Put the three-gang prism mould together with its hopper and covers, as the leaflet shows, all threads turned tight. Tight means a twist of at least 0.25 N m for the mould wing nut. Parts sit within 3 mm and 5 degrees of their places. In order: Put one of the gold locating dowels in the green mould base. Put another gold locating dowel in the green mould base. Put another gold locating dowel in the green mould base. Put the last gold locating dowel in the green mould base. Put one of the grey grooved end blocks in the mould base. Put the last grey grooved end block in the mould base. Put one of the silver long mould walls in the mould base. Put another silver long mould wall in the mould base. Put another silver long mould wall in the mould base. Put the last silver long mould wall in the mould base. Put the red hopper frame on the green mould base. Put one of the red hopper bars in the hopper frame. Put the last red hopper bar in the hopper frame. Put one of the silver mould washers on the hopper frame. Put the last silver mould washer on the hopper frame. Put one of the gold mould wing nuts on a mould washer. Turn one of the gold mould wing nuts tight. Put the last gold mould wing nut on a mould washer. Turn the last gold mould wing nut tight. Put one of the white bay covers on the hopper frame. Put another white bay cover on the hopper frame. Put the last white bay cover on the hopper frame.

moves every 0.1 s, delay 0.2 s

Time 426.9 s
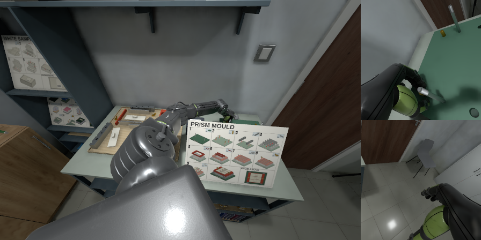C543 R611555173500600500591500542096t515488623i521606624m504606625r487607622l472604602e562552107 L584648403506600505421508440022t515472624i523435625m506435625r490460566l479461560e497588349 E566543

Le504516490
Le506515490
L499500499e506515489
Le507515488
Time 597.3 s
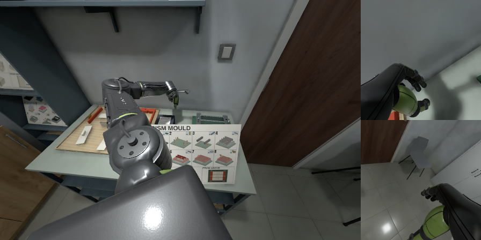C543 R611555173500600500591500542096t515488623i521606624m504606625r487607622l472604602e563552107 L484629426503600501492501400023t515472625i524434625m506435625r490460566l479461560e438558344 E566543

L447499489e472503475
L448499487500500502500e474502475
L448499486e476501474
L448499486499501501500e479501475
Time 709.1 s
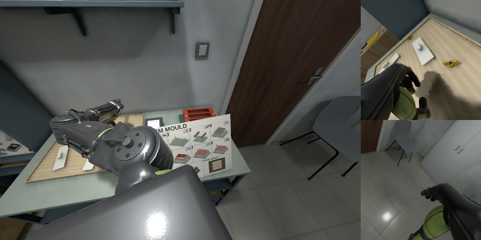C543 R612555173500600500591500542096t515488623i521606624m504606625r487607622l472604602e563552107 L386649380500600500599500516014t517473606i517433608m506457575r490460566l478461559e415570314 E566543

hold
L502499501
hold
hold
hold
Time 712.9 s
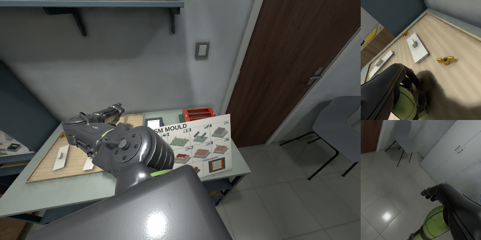C543 R612555173500600500591500542096t515488623i521606624m504606625r487607622l472604602e563552107 L384657382501600501598499517003t518467606i519442608m506457567r490460559l479461554e418576317 E566543

L501498500m500499499r499499499l500499499
L501496500
L501493500
L503490500500501500500
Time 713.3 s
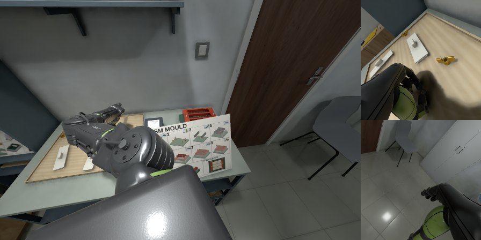C543 R612555173500600500591500542096t515488623i521606624m504606625r487607622l472604602e563552107 L384657382501600501598499517003t518467607i519442608m506456565r490459558l478459552e418575317 E566543

L511488503500504500500
L522486507500508500500
L534482512500512500500
L542479514500515500500
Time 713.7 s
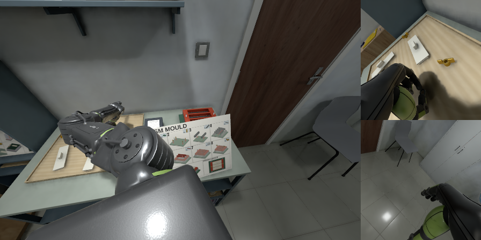C543 R612555173500600500591500542096t515488623i521606624m504606625r487607622l472604602e563552107 L387653383501600501599499513003t518467607i519442608m506456565r490459557l478459552e416572316 E566543

L546478515499516500500
L547477516500516500500
L548477516500517500500
L548478515499517500500
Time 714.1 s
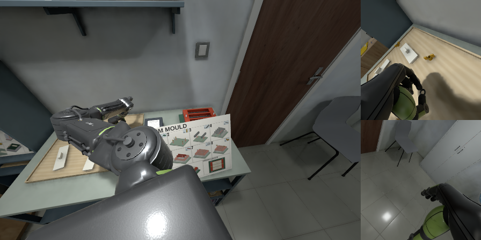C543 R612555173500600500591500542096t515488623i521606624m504606625r487607622l472604602e563552107 L408642390501600501599499487003t518467607i519442608m506456565r490459557l478459552e415566317 E566543

L549479515499517500500
L549480514500518500500
L550480514500518500500e507497511
L550481514500517500500
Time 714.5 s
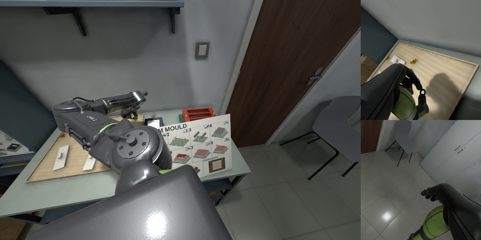C543 R612555173500600500591500542096t515488623i521606624m504606625r487607622l472604602e563552107 L426634396501600500593500465003t518467607i519442608m506456565r490459557l478459552e418562322 E566543

L550482513500517499500
L550483512500518500500
L551484512500518500500
L552484512500518500500e516498518
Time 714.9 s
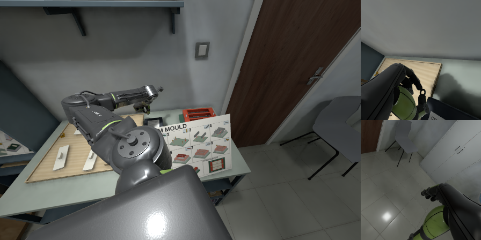C543 R612555173500600500591500542096t515488623i521606624m504606625r487607622l472604602e563552107 L448626402501600500581500441003t518467607i519442608m506456565r490459557l478459552e422560329 E566543

L553486511500518500500e517498518
L552487510500518500500e520499519
L552489508499519500500
L553490508500519499500
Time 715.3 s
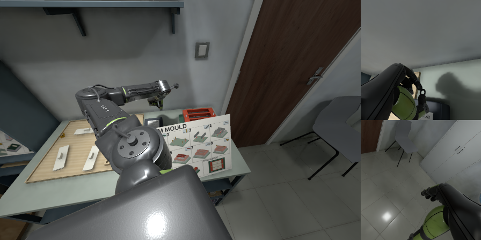C543 R612556173500600500591500542096t515488623i521606624m504606625r487607622l472604602e562552107 L473620408500600500558500419003t518467607i519442608m506456565r490459557l478459552e430559338 E566543

L553493506500518499500
L553495505500518500500
L553498504500519500500
L553500502500519500500
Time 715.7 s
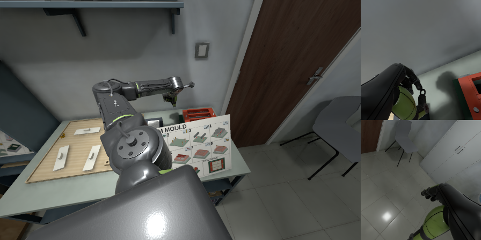C543 R612556173500600500591500542096t515488623i521606624m504606625r487607622l472604602e562552107 L494617411500600499536499407003t518467607i519442608m506456565r490459557l478459552e441557346 E566543

L553502500500518500500
L554504500501518499500
L554505499501519499500
L553505499500519500500
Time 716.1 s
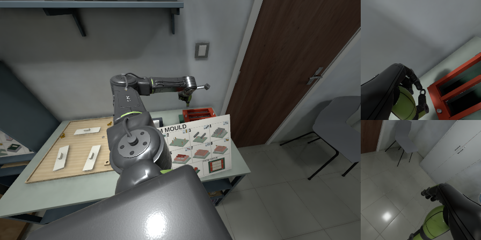C543 R612556173500600500591500542096t515488623i521606624m504606625r487607622l472604602e562552107 L517618412500600499509499400003t518467607i519442608m506456565r490459557l478459552e454554353 E566543

L553505499500518500500
L553505499500518499500
L549509499500517499500
L542514499501515500500e534501504
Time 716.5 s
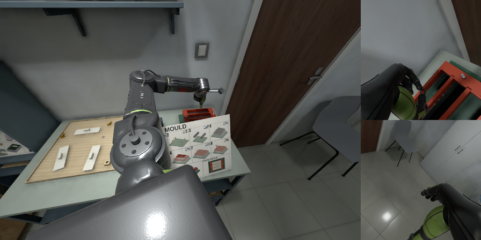C543 R612556173500600500591500542096t515488623i521606624m504606625r487607622l472604602e562552107 L544621412500600499477499403003t518467607i519442608m506456565r490459557l478459552e470554357 E566543

L525518499501509500500e524502502
L509517499500504499500e513503501
L500510500500501499500
hold
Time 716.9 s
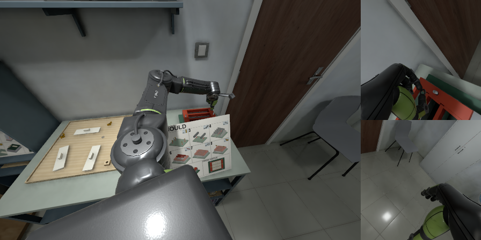C543 R611556173500600500591500542096t515488623i521606624m504606625r487607622l472604602e562552107 L556628411499600499462499407003t518467607i519442608m506456565r490459557l478459552e481554358 E566543

hold
L499499499
L500500499
L502501499498500497500
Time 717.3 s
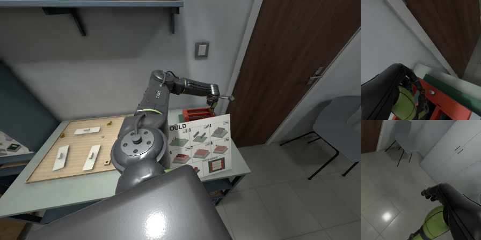C543 R611555173500600500591500542096t515488623i521606624m504606625r487607622l472604602e562552107 L556629412500600500462500407003t518467607i519442608m506456565r490459557l478459552e482554358 E566543

L504503499495500494500
L503506499495500493500
L503508499496500494500
L501505499
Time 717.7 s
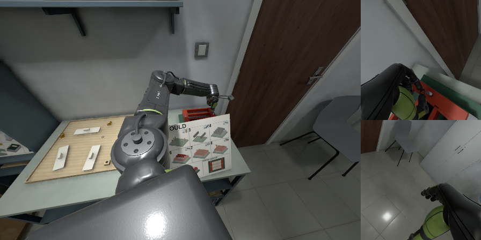C543 R611555173500600500591500542096t515488623i521606624m504606625r487607622l472604602e562552107 L558630411506600495462497408003t518467607i519442608m506456565r490459557l478459552e481555358 E566543

hold
hold
hold
hold
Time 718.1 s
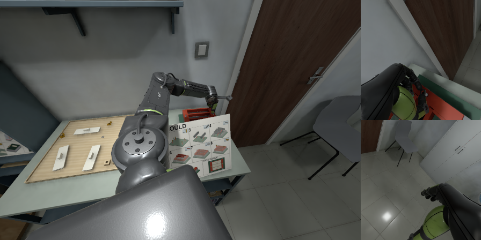C543 R611555173500600500591500542096t515488623i521606624m504606625r487607622l472604602e562552107 L559633411509599492462497408003t518467607i519442608m506456565r490459557l478459552e482556358 E566543

hold
L498498499
L497498499
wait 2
L500499499
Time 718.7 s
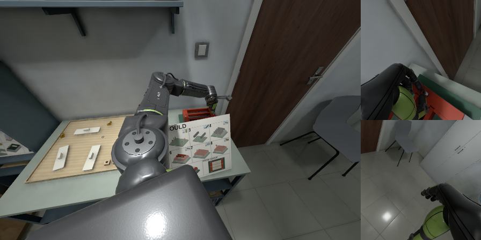C543 R611555173500600500591500542096t515488623i521606624m504606625r487607622l472604602e562552107 L558632411509599492462497408003t518467607i519442608m506456565r490459557l478459552e481556358 E566543

hold
L500500499
L500500500
L500500500
L499500499
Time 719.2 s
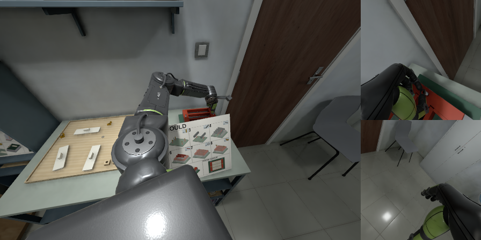C543 R612555173500600500591500542096t515488623i521606624m504606625r487607622l472604602e562552107 L559633411509599492462497408003t518467607i519442608m506456565r490459557l478459552e481556358 E566543

L499500499
hold
hold
hold
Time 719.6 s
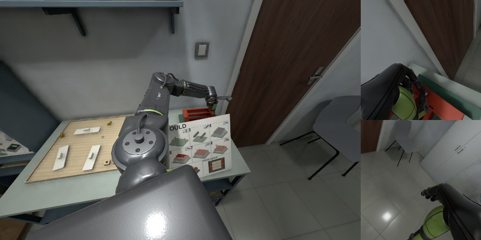C543 R611555173500600500591500542096t515488623i521606624m504606625r487607622l472604602e562552107 L559633411509599492462497408003t518467607i519442608m506456565r490459557l478459552e482556358 E566543

L499500499
hold
L499500499
L499501499
L499499499
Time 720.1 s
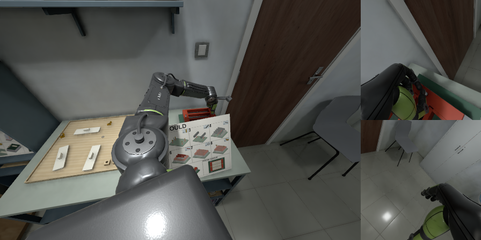C543 R612555173500600500591500542096t515488623i521606624m504606625r487607622l472604602e562552107 L559634411509599492462497408003t518467607i519442608m506456565r490459557l478459552e482556358 E566543

hold
hold
hold
hold
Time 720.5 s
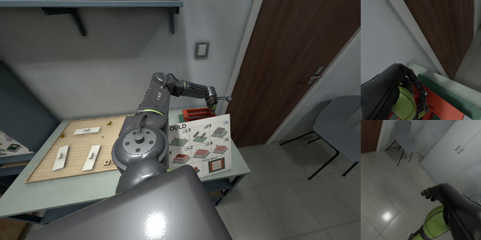C543 R611555173500600500591500542096t515488623i521606624m504606625r487607622l472604602e562552107 L558634411509599492462496408003t518467606i519442608m506456565r490459557l478459552e482557358 E566543

hold
L498493500
L495488502
L493488503499500500500
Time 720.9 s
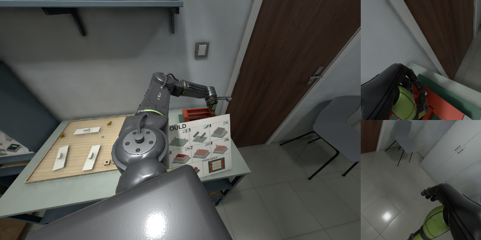C543 R611555173500600500591500542096t515488623i521606624m504606625r487607622l472604602e562552107 L558633411509599492462496408003t518467606i519442608m506456565r490459557l478459552e481556358 E566543

L493491503
L496495502
hold
hold
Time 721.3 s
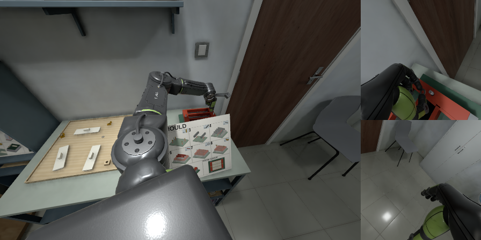C543 R612555173500600500591500542096t515488623i521606624m504606625r487607622l472604602e562552107 L556629413509599491462496408003t518467606i519442608m506456565r490459557l478459552e479555358 E566543

hold
L501499498503500503500
L503499497506500506500
L505500496508500509500
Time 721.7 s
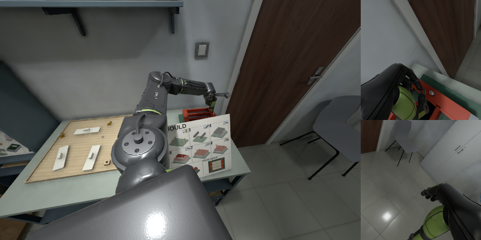C543 R612555173500600500591500542096t515488623i521606624m504606625r487607622l472604602e562552107 L556630412507599493462496408003t518467606i519442608m506456565r490459557l478459552e480555358 E566543

L505501496509500511500t499497498r500499500
L505503497508500509500
L503505497506500505500
L500504498
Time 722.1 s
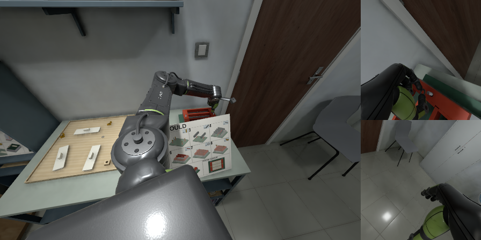C543 R611556173500600500591500542096t515488623i521606624m504606625r487607622l472604602e562552107 L558631412493600506462503407003t517467606i519442608m506456565r490458557l478459552e485555358 E566543

L499501499501500501500
L499499500
hold
hold
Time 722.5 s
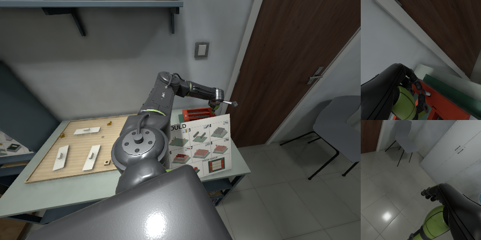C543 R611555173500600500591500542096t515488623i521606624m504606625r487607622l472604602e562552107 L558632412491599508462504408003t517467606i519442608m506456565r490458557l478459552e487556358 E566543

L499500499
L499501499
hold
L499500500
hold
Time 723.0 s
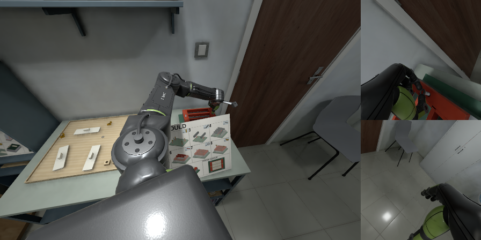C543 R611555173500600500591500542096t515488623i521606624m504606625r487607622l472604602e562552107 L558633411491599508462504408003t517467606i519442608m506456565r490458557l478459552e487556358 E566543

L500499499
L500499499
hold
L499500500
hold
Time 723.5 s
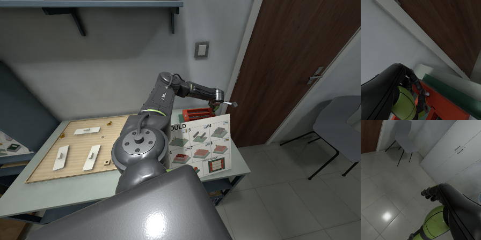C543 R611555173500600500591500542096t515488623i521606624m504606625r487607622l472604602e562552107 L558633411491599508462504408003t517467606i519442608m506456565r490458557l478459552e487556358 E566543

L499500499
L499501499
L499502500
L499503500
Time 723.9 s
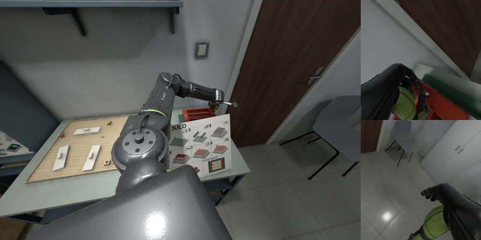C543 R611555173500600500591500542096t515488623i521606624m504606625r487607622l472604602e562552107 L558634411491599508462504408003t517467606i519442608m506456565r490458557l478459552e487557358 E566543

L499503500
L499504500
L499504500
L499503500
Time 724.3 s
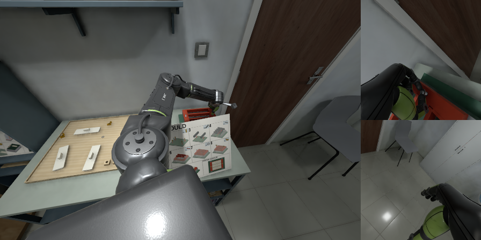C543 R611555173500600500591500542096t515488623i521606624m504606625r487607622l472604602e562552107 L558636412491599508462504408003t517467606i519442608m506456565r490458557l478459552e488557358 E566543

L499503500
L499499500
hold
hold
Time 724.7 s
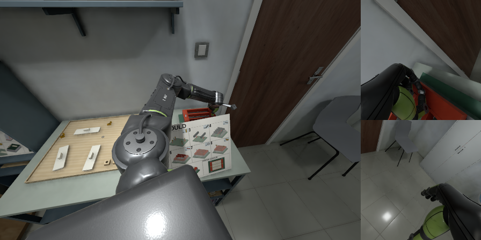C543 R611556173500600500591500542096t515488623i521606624m504606625r487607622l472604602e562552107 L558637412491599508462504408003t517467607i519442608m506456565r490458557l478459552e488558358 E566543

hold
hold
hold
hold
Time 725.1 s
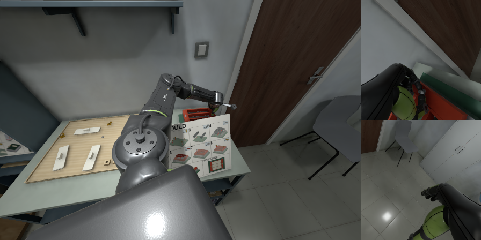C543 R611555173500600500591500542096t515488623i521606624m504606625r487607622l472604602e562552107 L558637412491599508462504408003t517467607i519442608m506456565r490458557l478459552e488558358 E566543

L499499500499500500500
hold
L499501500
L499503500
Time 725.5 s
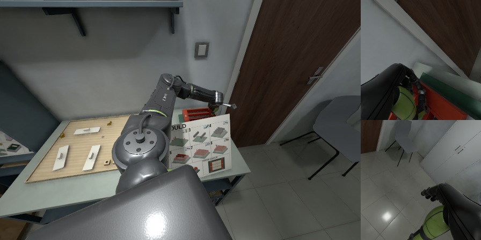C543 R611555173500600500591500542096t515488623i521606624m504606625r487607622l472604602e562552107 L558637412491599507462503408003t517467607i519442608m506456565r490458557l478459552e488558358 E566543

hold
hold
hold
Lt500498499i500503498
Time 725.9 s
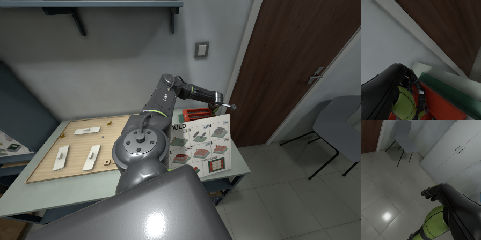C543 R611555173500600500591500542096t515488623i521606624m504606625r487607622l472604602e562552107 L558638412491599507462503408003t517467607i519442608m506456565r490458557l478459552e489558358 E566543

Lt500499500i500501500
Lt500502500i500498500
Lt500504500i500496500
Lt500506501i499492500m500500501r500500501l500500501
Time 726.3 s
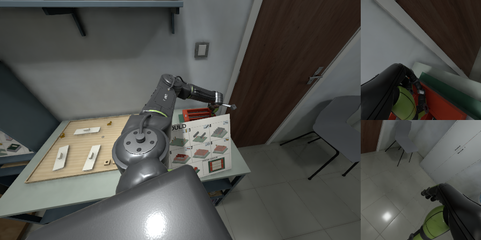C543 R611555173500600500591500542096t515488623i521606624m504606625r487607622l472604602e562552107 L558638412491599507462503408003t517467607i519442608m506456565r490458557l478459552e489558358 E566543

Lt500503500m500501505r500502503
Lm500501507r500503504l501502505
Lm500500506r500503504l500501504
L499498499m500500504l500500503
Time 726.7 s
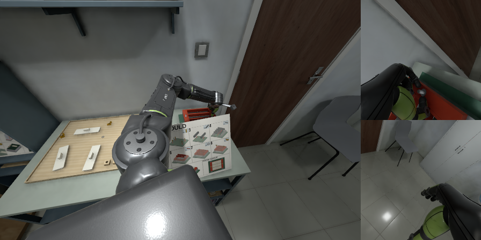C543 R611555173500600500591500542096t515488623i521606624m504606625r487607622l472604602e562552107 L558638412491599507462503408011t517472607i518434608m506457570r490460561l478460555e489558358 E566543

L499493499m500500503r500500502l500500503
L499486499l500500502
L500480499r500499502
L497476500500499500500l501500501
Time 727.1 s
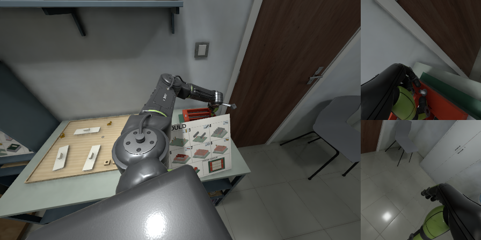C543 R611555173500600500591500542096t515488623i521606624m504606625r487607622l472604602e562552107 L558634411491599507462503408011t517472607i518434608m506457574r490461564l478460558e488557358 E566543

L485472502500495500500
L473471503500490499500r500499501
L460479505500486499500r500499501l500501501
L451488506499483499500
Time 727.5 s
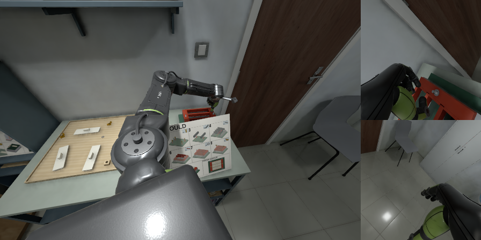C543 R611556173500600500591500542096t515488623i521606624m504606625r487607622l472604602e562552107 L552624412491599506469503405011t517472607i518434608m506457574r490460565l479460559e480554358 E566543

L448492507499482499500
L449492507500482500500
L449492506500482500500
L449492506500482500500
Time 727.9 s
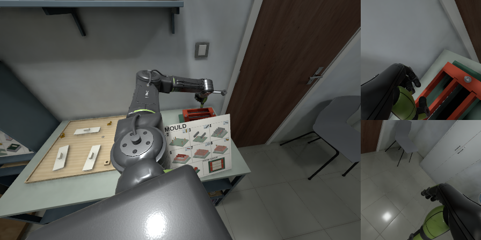C543 R612555173500600500591500542096t515488623i521606624m504606625r487607622l472604602e562552107 L528619416491600503499503400012t517472607i518434608m506457574r490460566l478461560e466554356 E566543

L449492506500482500500
L449493505500482499500
L449493504500482499500
L449494503500482500500
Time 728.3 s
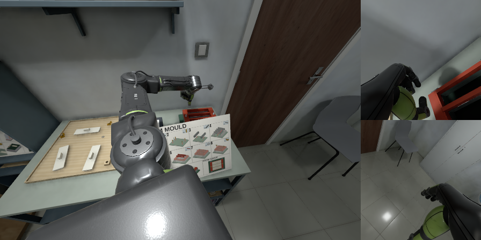C543 R612555173500600500591500542096t515488623i521606624m504606625r487607622l472604602e562552107 L508617418492600501523503403012t517472607i518434608m506457574r490460566l478461560e454554353 E566543

Re500499500 L450496501500482500500e478505489
L450497499500482500500
L451498497500482499500
L450500495500482500500
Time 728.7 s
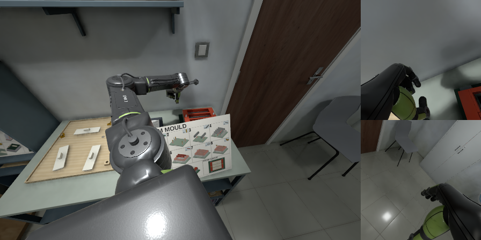C543 R612555173500600500591500542096t515488623i521606624m504606625r487607622l472604602e562552107 L486615419493600499549502413012t517472607i518434608m506457574r490460566l478461560e444556348 E566543

L451501493501482500500
L452502491501482500500e481504486
L452503489500482500500e482505486
L453505487500482499500e483504486
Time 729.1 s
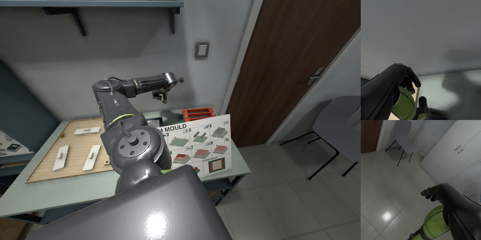C543 R612555173500600500591500542096t515488623i521606624m504606625r487607622l472604602e562552107 L464616416495600498571502430012t517472607i518434608m506457574r490460566l478461560e435557341 E566543

L453507485501482499500e483505485
L453508484501482500500e483506483
L454509481500482500500
L455510479501482500500
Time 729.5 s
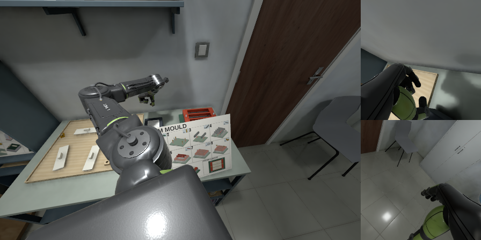C543 R612555173500600500591500542096t515488623i521606624m504606625r487607622l472604602e562552107 L443620410497600497588502452012t517472607i518434608m506457574r490460566l478461560e427560334 E566543

L455512477501482500500
L455513476500482500500
L456513475500482500500
L458514474501483500500e487508480
